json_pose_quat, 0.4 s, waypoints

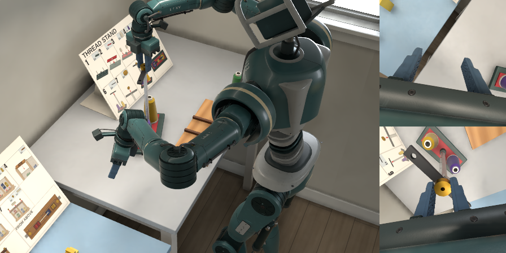R 489 96 330, 0 0 -100, -99 11 0, 25. L 368 426 203, 30 17 -94, 51 -86 0, 67. Base. Camera -412 1210 1404, 39 -61 -69, -84 -55 1
{"right": {"position": [0.489, 0.096, 0.330], "rotation": [0.001, 0.666, -0.746, 0.001], "gripper": 0.025}, "left": {"position": [0.368, 0.426, 0.203], "rotation": [0.044, -0.950, -0.260, -0.168], "gripper": 0.067}, "base": [0.000, 0.000, 0.000]}

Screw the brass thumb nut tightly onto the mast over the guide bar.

{"right": {"rotation": [0.001, 0.682, -0.731, 0.005], "gripper": 0.036}}
